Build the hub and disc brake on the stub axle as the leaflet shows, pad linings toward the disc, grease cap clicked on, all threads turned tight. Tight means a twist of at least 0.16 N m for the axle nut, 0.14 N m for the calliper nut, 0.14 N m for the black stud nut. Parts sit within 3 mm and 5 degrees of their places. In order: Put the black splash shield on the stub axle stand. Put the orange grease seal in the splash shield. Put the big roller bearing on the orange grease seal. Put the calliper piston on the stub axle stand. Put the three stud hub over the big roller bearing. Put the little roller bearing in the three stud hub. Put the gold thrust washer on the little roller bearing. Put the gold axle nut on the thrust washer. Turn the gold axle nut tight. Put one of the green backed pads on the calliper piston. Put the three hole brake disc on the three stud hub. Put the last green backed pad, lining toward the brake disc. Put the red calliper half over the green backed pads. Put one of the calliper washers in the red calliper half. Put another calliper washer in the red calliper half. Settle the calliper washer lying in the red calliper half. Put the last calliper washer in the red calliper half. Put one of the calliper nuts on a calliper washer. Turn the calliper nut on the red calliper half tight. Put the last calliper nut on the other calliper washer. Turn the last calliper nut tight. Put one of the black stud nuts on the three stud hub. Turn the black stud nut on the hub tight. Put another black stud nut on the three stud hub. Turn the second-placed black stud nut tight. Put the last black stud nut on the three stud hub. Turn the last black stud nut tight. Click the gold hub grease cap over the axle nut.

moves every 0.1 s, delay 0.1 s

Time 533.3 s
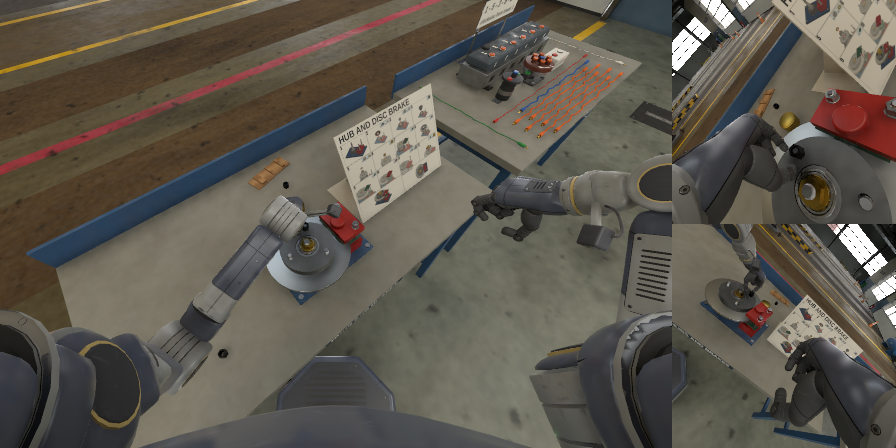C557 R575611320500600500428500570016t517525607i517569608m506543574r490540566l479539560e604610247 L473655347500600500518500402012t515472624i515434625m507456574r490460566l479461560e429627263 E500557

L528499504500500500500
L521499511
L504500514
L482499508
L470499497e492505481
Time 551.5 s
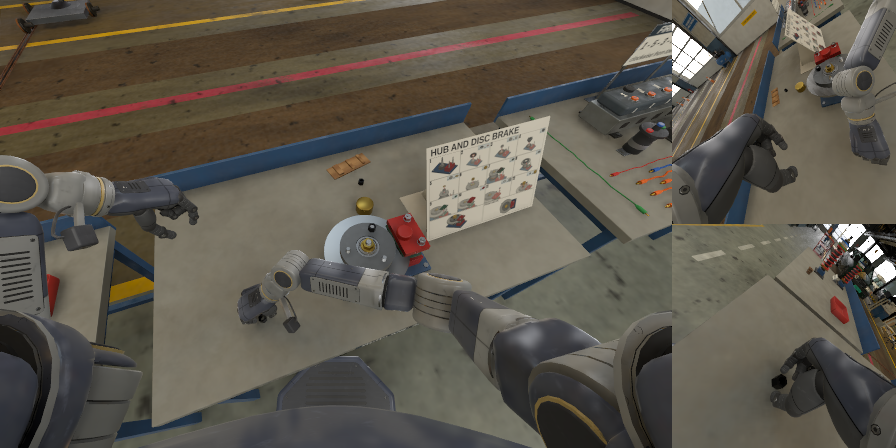C557 R449684293500600500405500468018t515524624i515570625m506544575r490540566l478539560e547619285 L422611319500600500429500429016t515475624i515431625m506457574r490460566l478461559e393609245 E500557

hold
Rt501506500i500495500
hold
Rt500506500i500495500
Rt500505500i500495500
Ri500495500
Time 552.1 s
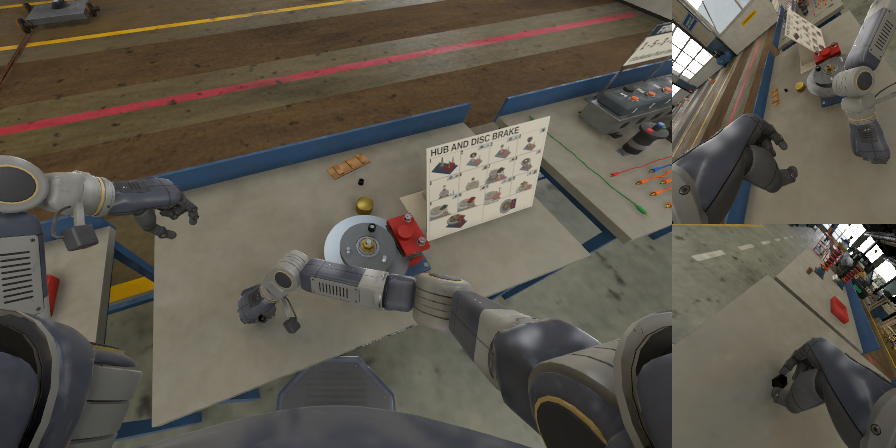C557 R449684293500600500405500468009t515530625i515565626m506544575r490540566l478539560e547620285 L422611319500600500429500429016t515475624i515431625m506457574r490460566l478461559e393609245 E500557

Rt500505500i501494500
Rt500504499i501495499m500500499
Rt501512496i502488496m500500497r500500498l501500498
Rt502519493i503482493r500500497
Rt502520492i503481492m500500497r500500497l501500497
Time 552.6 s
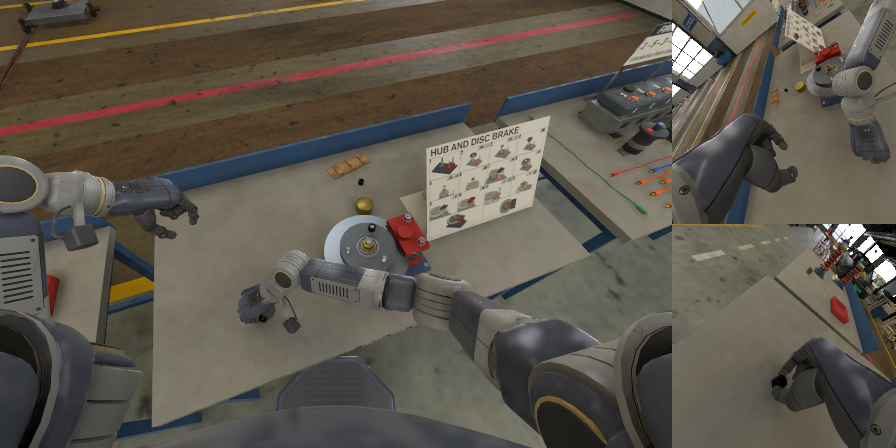C557 R449684293500600500405500468005t515532624i516561626m507544573r490540565l479539558e547620285 L422611319500600500429500429016t515475624i515431625m506457574r490460566l478461559e393609245 E500557

Rt502521492i503480492m500500497r500500497
Rt502521493m500500497r500500497l501500498
Rt502520493m500500497r500500497l500500498
Rm500500497r500500497l500500498
hold
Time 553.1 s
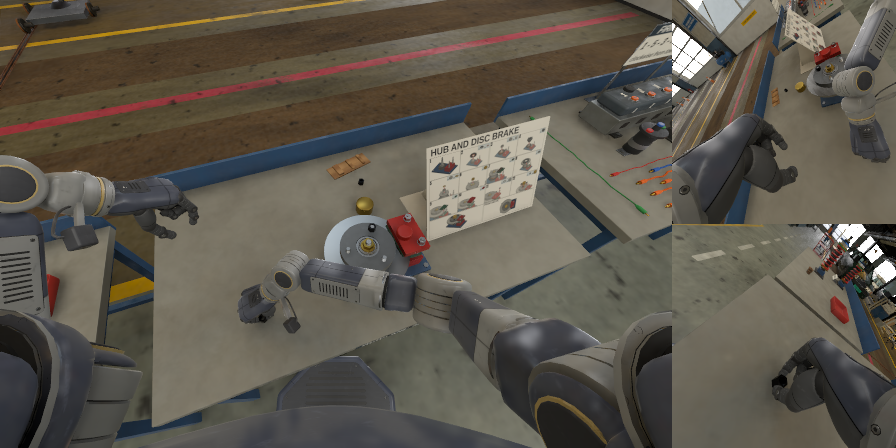C557 R449684293500600500405500468005t515533624i516561625m507544568r490540560l479539555e547620285 L422611319500600500429500429016t515475624i515431625m506457574r490460566l478461559e393609245 E500557

R504497501t502521493m500500497r500501497l500501498
R510493505
R519487510m500500497l500501498
R527480516500501500500
R535475522m500501498r499501499l500501499
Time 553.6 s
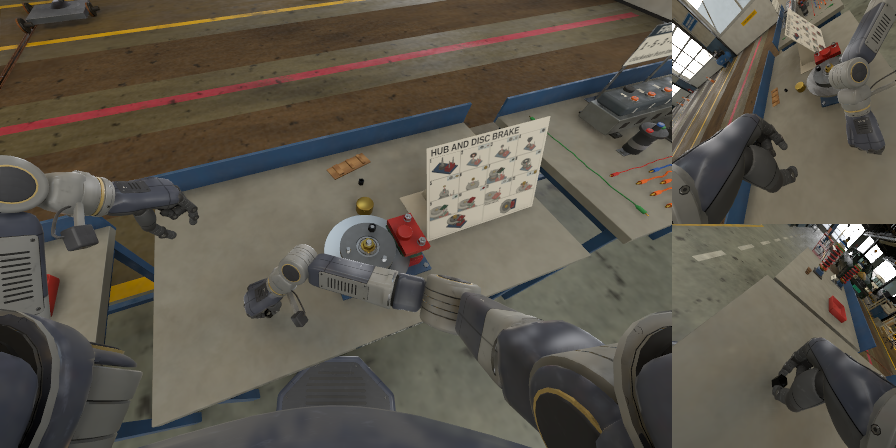C557 R455680296500600500405500469005t515533624i516561625m507544564r491541557l479541552e551620284 L422611319500600500429500429016t515475624i515431625m506457574r490460566l478461559e393609245 E500557

R540471525500501500500e529499499
R543469526500502500500e529497500
R544468527r500502499
R545467528500501499500
R545467528500502499500
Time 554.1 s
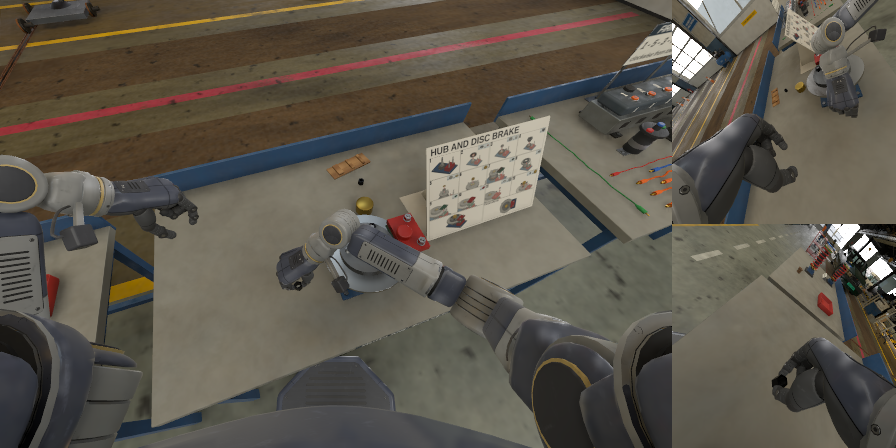C557 R476664311499600500404499472005t515533624i516561625m507545563r490542556l478541551e566620282 L422611319500600500429500429016t515475624i515431625m506457574r490460566l478461559e393609245 E500557

R544468528
R544469528499501499500
R543473527
R541479525500501500500e518487507
R532490519
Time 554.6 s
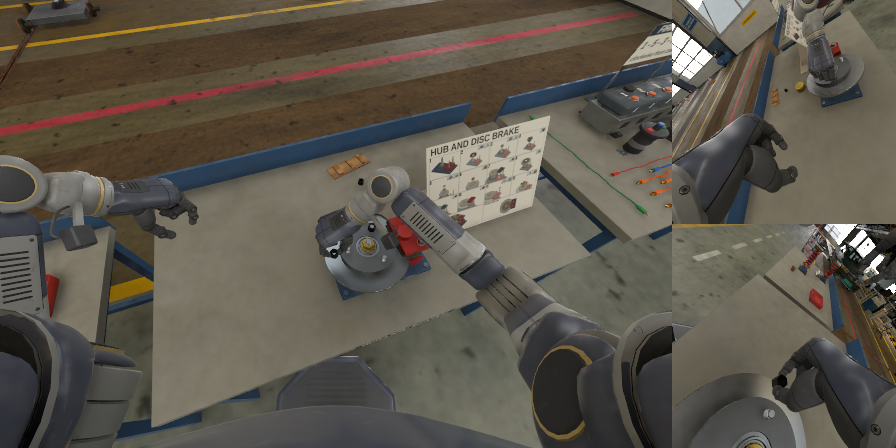C557 R499648326500600500403500474005t515533624i516561625m507545563r490543556l478541551e577615284 L422611319500600500429500429016t515475624i515431625m506457574r490460566l478461559e393609245 E500557

R519504511500501500500
R508509504
R502505500500500499500
R501501499
hold
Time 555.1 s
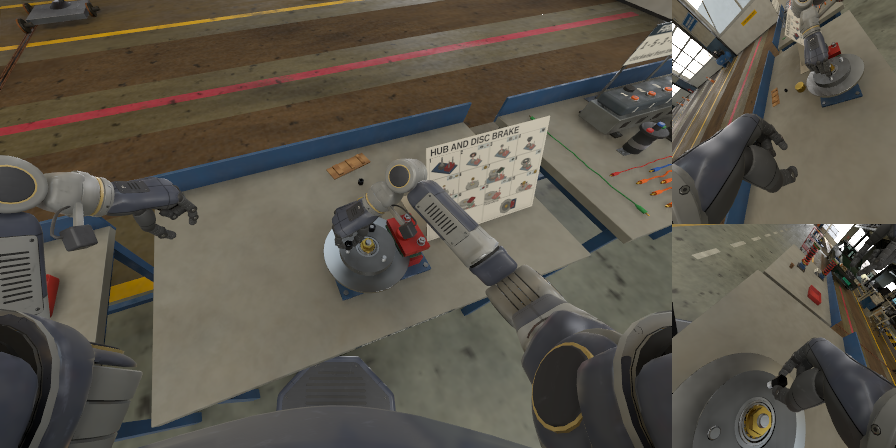C557 R506649331500600500403500475005t515533624i516561625m507545563r490543556l478541551e580613284 L422611319500600500429500429016t515475624i515431625m506457574r490460566l478461559e393609245 E500557

hold
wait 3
R499499499500500501500
R499500498500500502500
R500504498
R501508499
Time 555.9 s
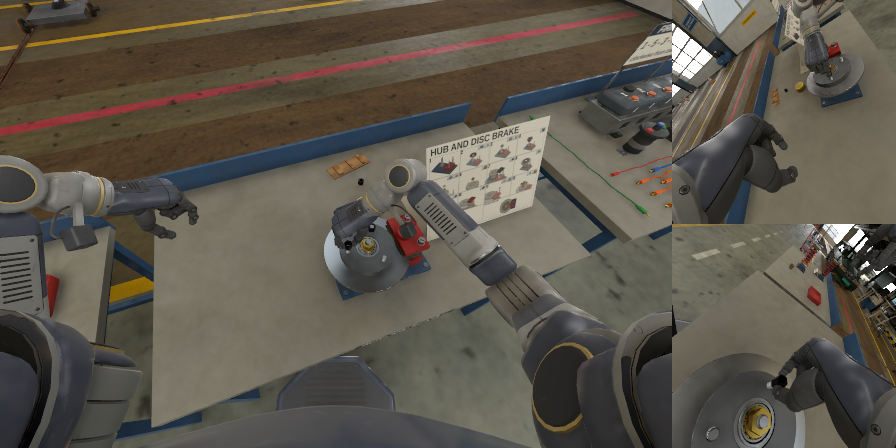C557 R506650331499600500403499475005t515533624i516561625m507545563r490543556l478541551e580614284 L422611319500600500429500429016t515475624i515431625m506457574r490460566l478461559e393609245 E500557

R501511499
R500510499
R500506499
hold
hold
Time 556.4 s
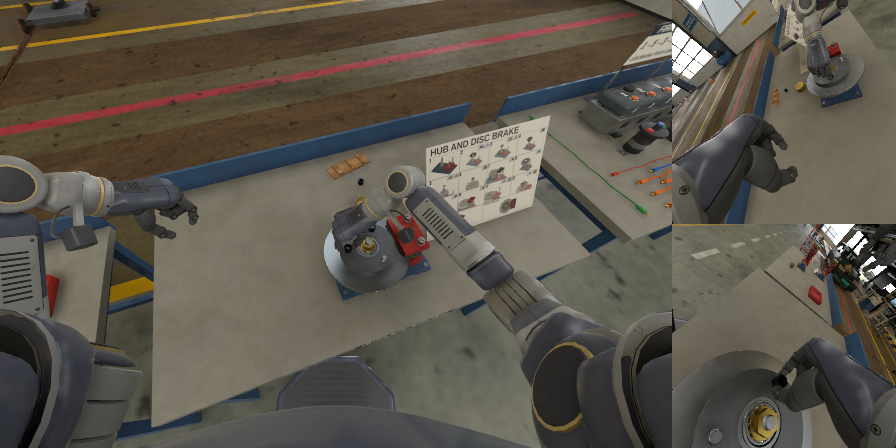C557 R506654331499600500403499475005t515532624i516560625m507545563r490543556l478541551e579615283 L422611319500600500429500429016t515475624i515431625m506457574r490460566l478461559e393609245 E500557

hold
Rt501511497i501490497
R500500499t499500500i500500501
Rt500499500i500502500
R500500500t500498500i500503500
R500501503500500499500t500497499i500503499
R500502507t500498500
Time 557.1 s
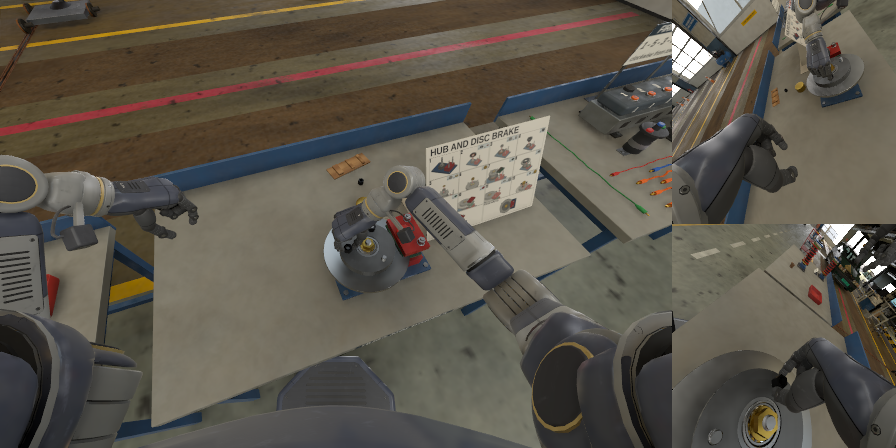C557 R506654331499600500403499475009t515530625i515563626m507545563r490543556l478541551e579615283 L422611319500600500429500429016t515475624i515431625m506457574r490460566l478461559e393609245 E500557

R499501508m500500502r500499501l500499501
R498500508500499500500r500499502l500499504
Rm500499507r500498506l500499503
Rm500497506r500499504l501499506
Rm499499506r500499507l501499504
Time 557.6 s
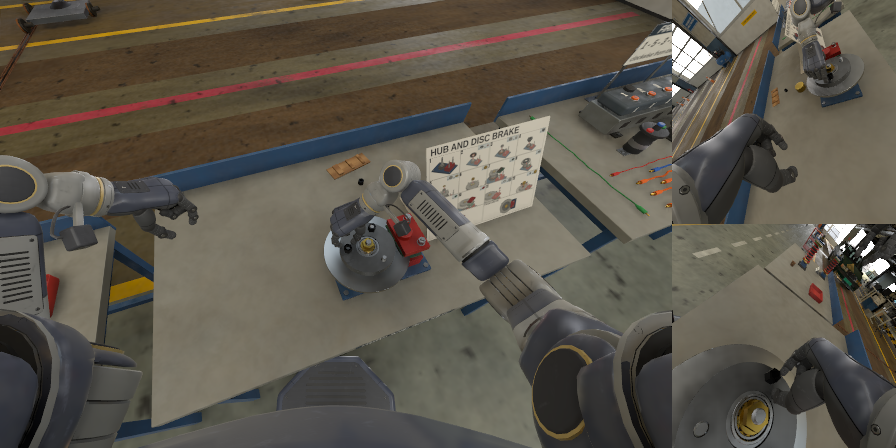C557 R505655335500600500403500474012t515528625i515565625m507545566r490542559l478540554e578613286 L422611319500600500429500429016t515475624i515431625m506457574r490460566l478461559e393609245 E500557

Rm499500505l501499504
Rr500499503
Rr500500501
R501500499r500500501
Rm500500501
hold
